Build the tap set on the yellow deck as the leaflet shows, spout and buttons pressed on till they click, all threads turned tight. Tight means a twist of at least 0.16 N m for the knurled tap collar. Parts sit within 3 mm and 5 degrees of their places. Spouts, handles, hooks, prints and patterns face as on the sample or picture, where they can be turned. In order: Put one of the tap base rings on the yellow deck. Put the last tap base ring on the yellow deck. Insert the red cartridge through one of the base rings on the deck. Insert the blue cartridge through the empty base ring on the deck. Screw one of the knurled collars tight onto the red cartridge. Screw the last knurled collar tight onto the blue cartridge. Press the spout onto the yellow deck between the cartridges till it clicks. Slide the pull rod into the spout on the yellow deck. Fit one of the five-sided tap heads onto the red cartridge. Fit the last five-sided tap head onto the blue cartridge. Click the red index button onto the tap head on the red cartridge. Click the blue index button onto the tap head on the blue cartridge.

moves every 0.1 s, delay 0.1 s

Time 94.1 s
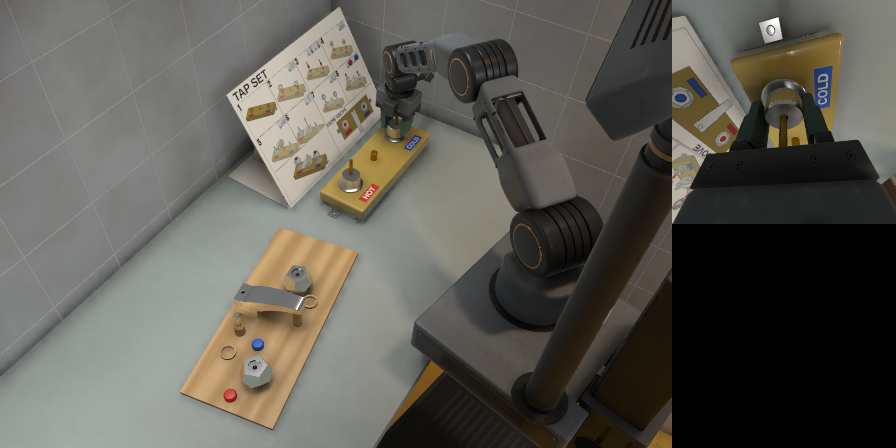C549 R540758554499600500574500433043e568666485

R500501500500559500500
R500501500500559500500
R500501500500559500500
R500501501500559500500
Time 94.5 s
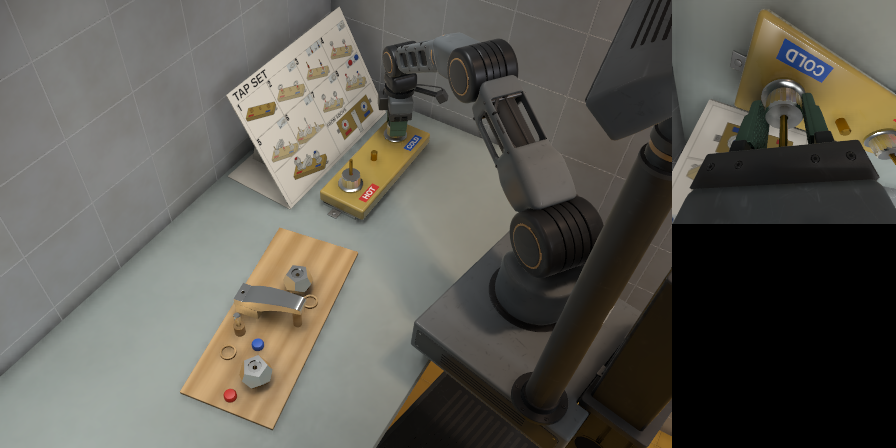C549 R540758554500600500496500400043e568665485

R500501501500558500500
R500501501500558500500
R500501501500559500500
R500501501500559500500
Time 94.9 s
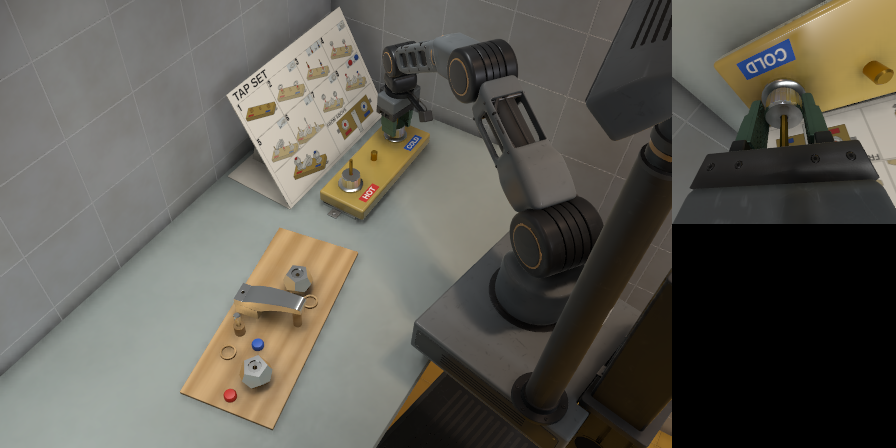C549 R540758554500600500421500439043e568666485

R500501501500558500500
R500501501500559500500
R500501501500559500500
R500501501500559500500
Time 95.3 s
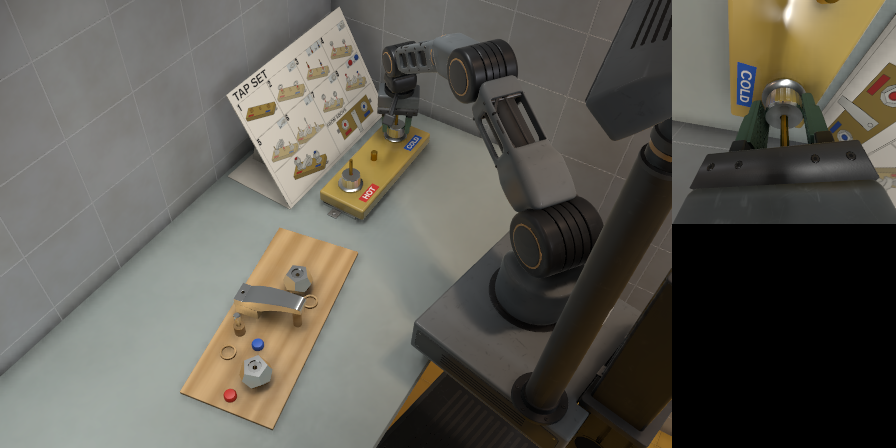C549 R540758554500600500402500522043e568666485

R500501501500558500500
R500501501500558500500
R500501501500559500500
R500501501500559500500
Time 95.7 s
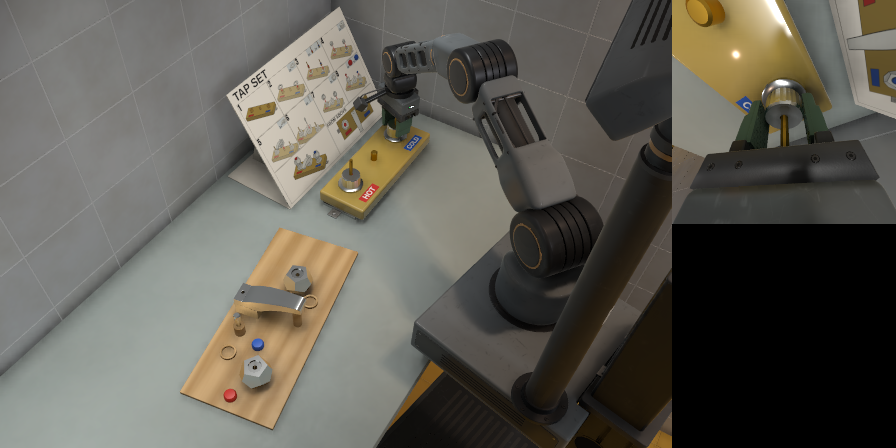C549 R540758554500600500454500589043e568666485

R500501501500559500500
R500501500500558500500
R500500500500554500500
R500500500500548500500
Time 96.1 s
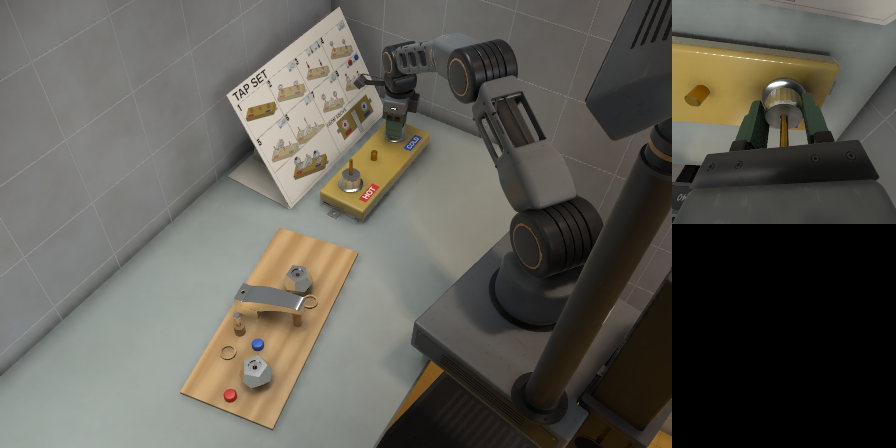C549 R540758554500600500538500592043e568666485

R500500500500535500500
R500500500500521500500
R500500500500510500500
hold
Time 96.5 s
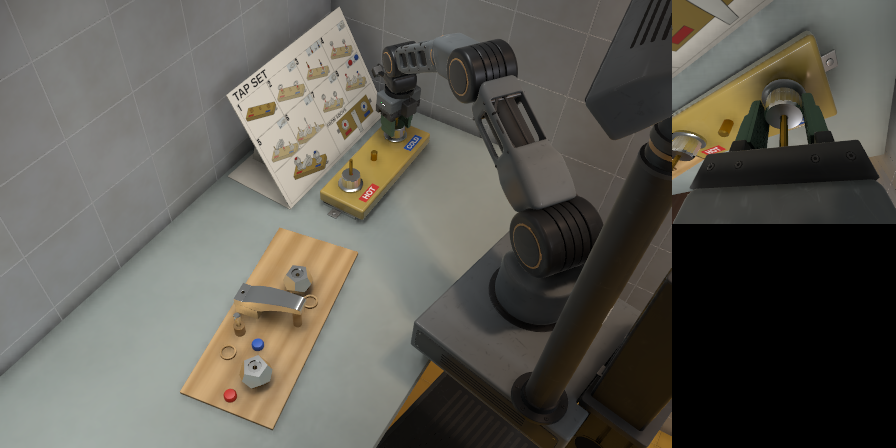C549 R540758554500600500580500560043e568666485

hold
R500500500500500500510
hold
hold
hold
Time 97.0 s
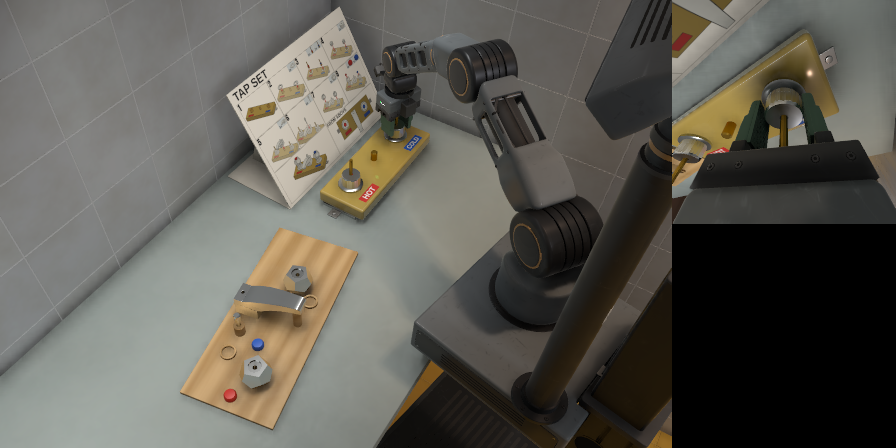C549 R540758554500600500582500557045e568666485

hold
hold
R500500500500499500500
R500500500500493500500
R500500500500485500500
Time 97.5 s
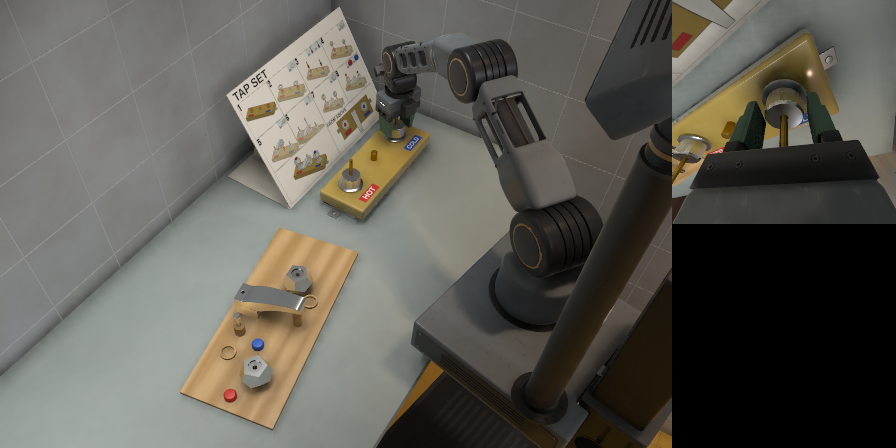C549 R540758554500600500581500559053e568666485

R500500500500472500500
R500500500500458500500
R500500500500448500500
R500500500500443500500
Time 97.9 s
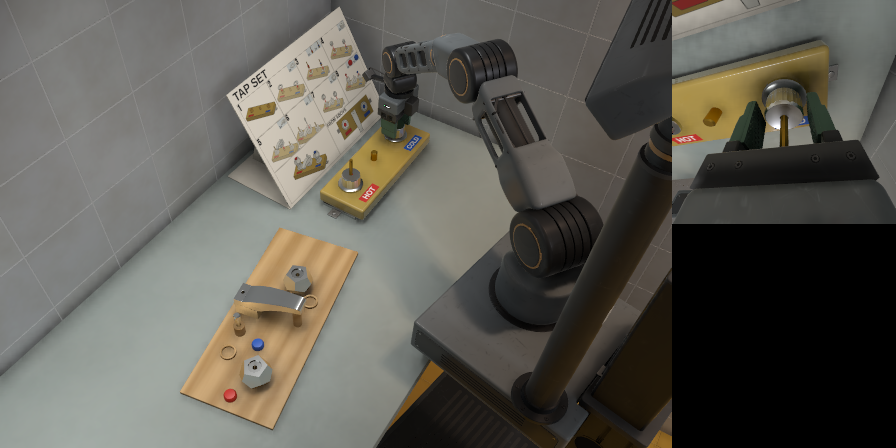C549 R540758554500600500552500585053e568666485

R500500500500442500500
R500500500500442500500
R500500500500441500500
R500500500500441500500
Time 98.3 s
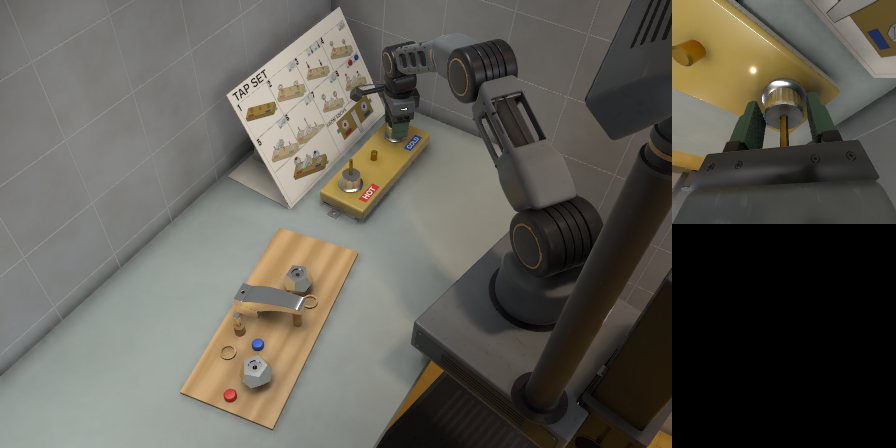C549 R540758554500600500459500591053e568666485

R500500500500441500500
R500500500500442500500
R500500500500441500500
R500500500500441500500
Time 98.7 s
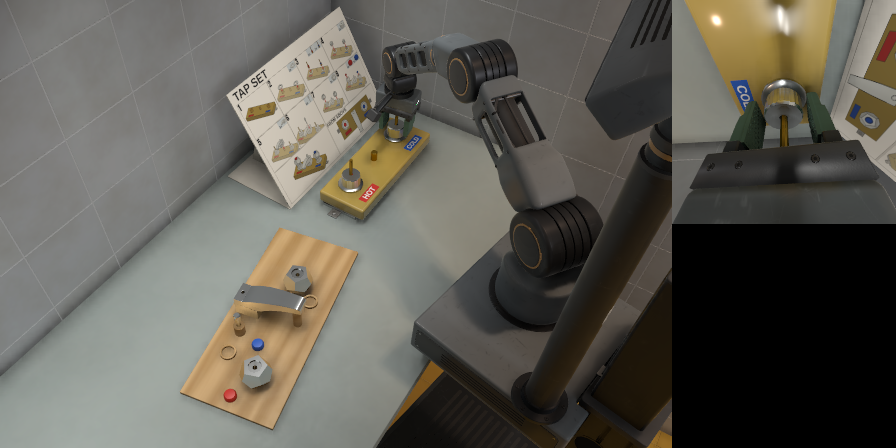C549 R540758554500600500404500527053e568666485

R500500500500441500500
R500500500500441500500
R500500500500441500500
R501500500500441500500
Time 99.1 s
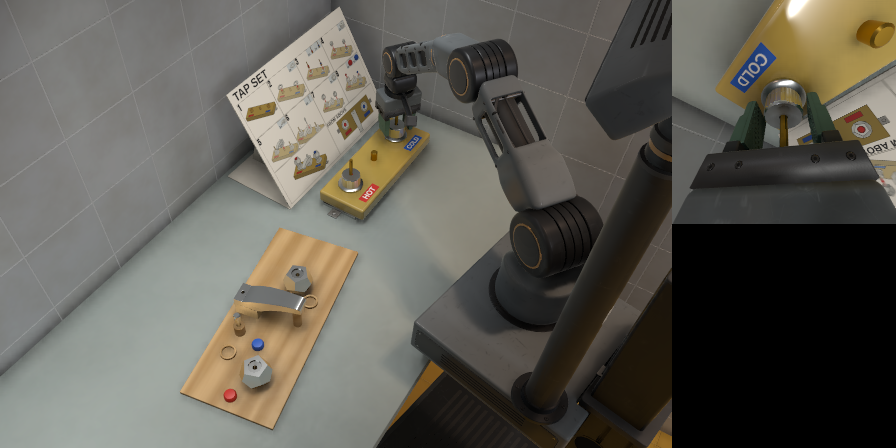C549 R540758554499600500412499452053e568666485

R501500500500441500500
R500500500500441500500
R499500500500441500500
R500500500500441500500
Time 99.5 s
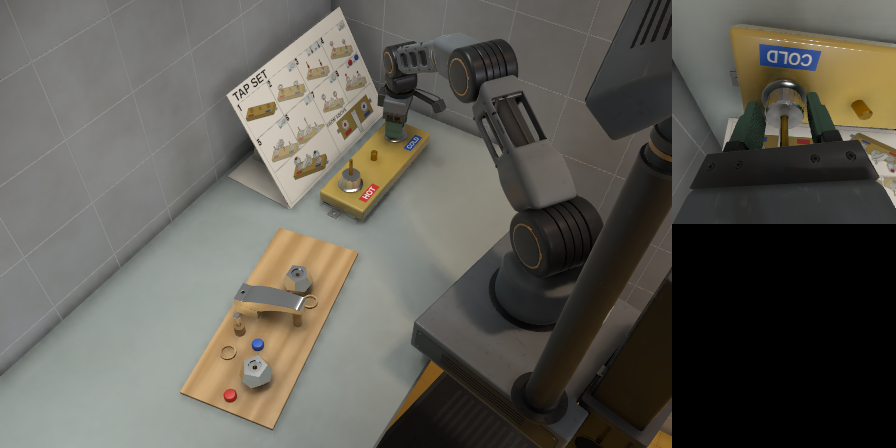C549 R540758554499600500481499402053e568666485

R500500500501441500500
R500500500501441500500
R500500500500441500500
R500500500500442500500
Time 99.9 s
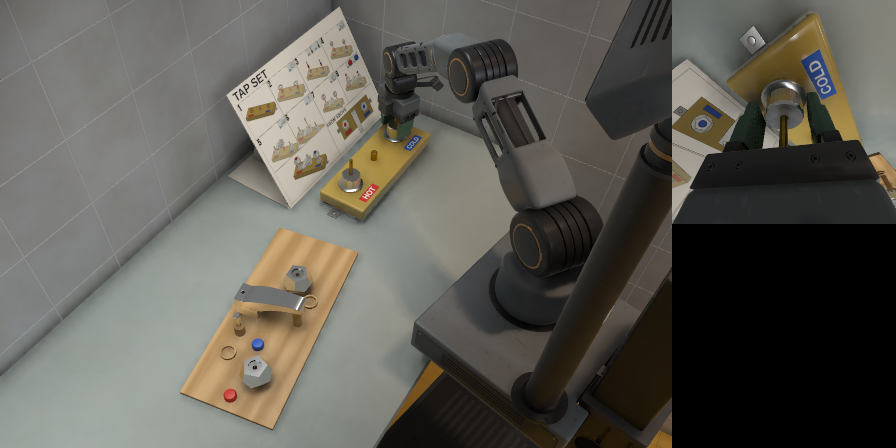C549 R540758554499600500564500423053e568666485

R500500500500446500500
R500499500500452500500
R500500500500465500500
R500500500500478500500
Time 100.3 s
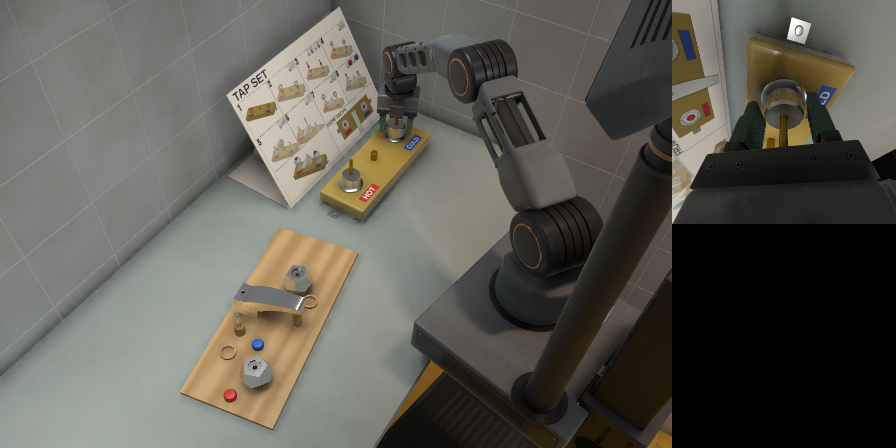C549 R540758554500600500600500492053e568666485

R500500500500489500500
hold
hold
R500500500500501500460
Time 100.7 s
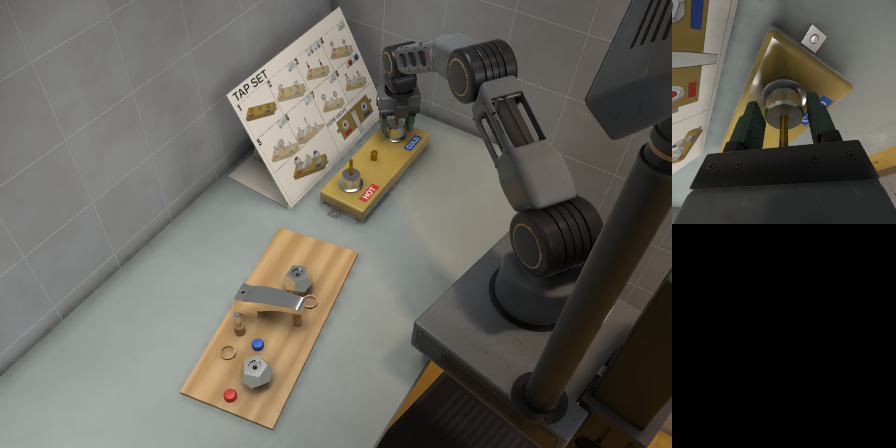C549 R540758554500600500599500513053e568666485

R500500500500501500460
R500500500500500500460
R500500500500500500460
R500500500500500500490
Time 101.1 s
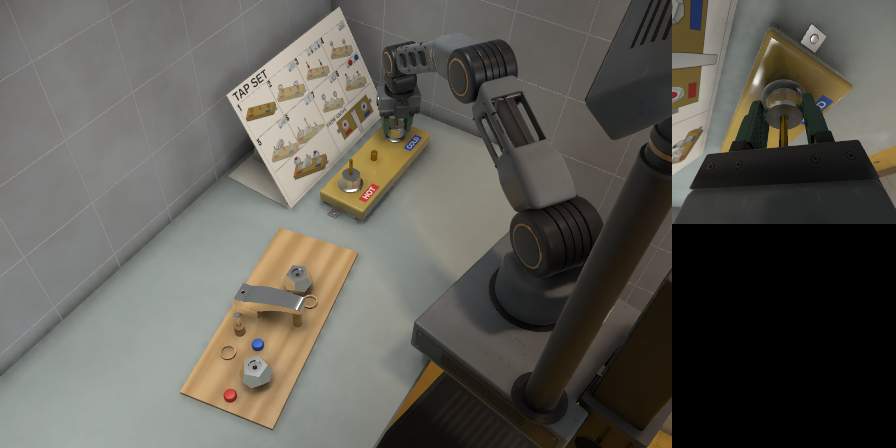C549 R540758554500600500599500513043e568666485

R500500500500500500490
R500500500500500500490
hold
R500500500500501500500
R500500500500507500500
R500500500500515500500
R500500500500529500500
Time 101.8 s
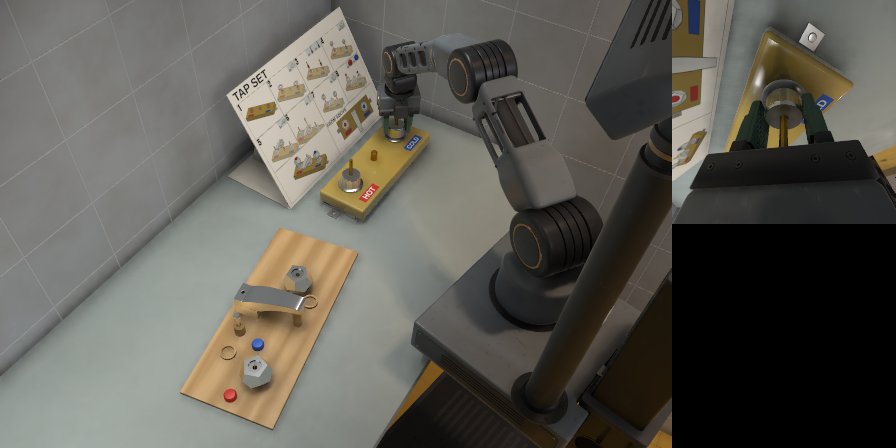C549 R540758554500600500600500506042e568666485

R500500500500542500500
R500500500500551500500
R500500500500556500500
R500500500500559500500
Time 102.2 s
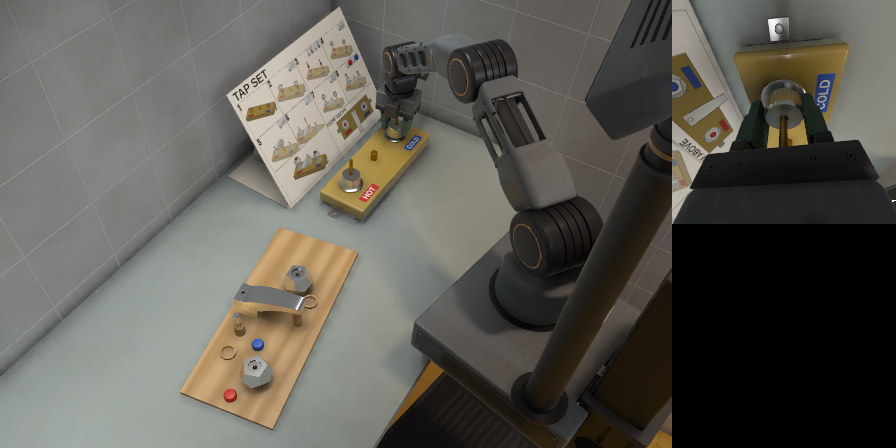C549 R540758554499600500583500444042e568666485

R500500500500559500500
R500500500500559500500
R500500500500559500500
R500500500500559500500
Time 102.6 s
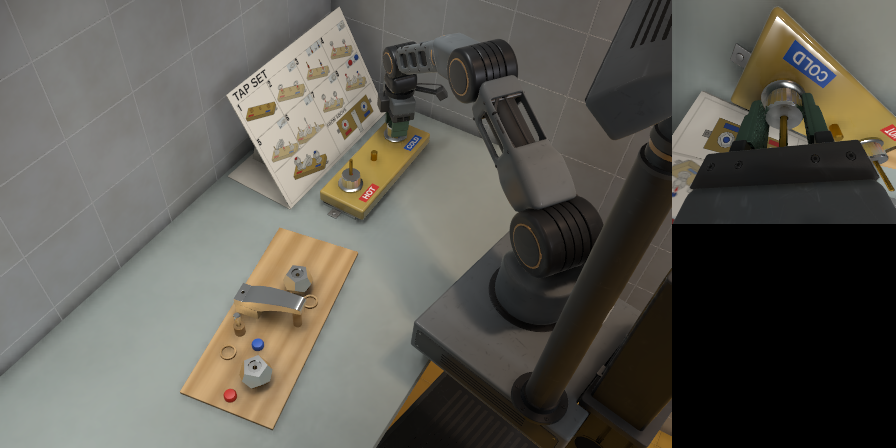C549 R540758554499600500510500401042e568666485

R500500500500560500500
R500500501500560500500
R500500501500559500500
R500500501500559500500
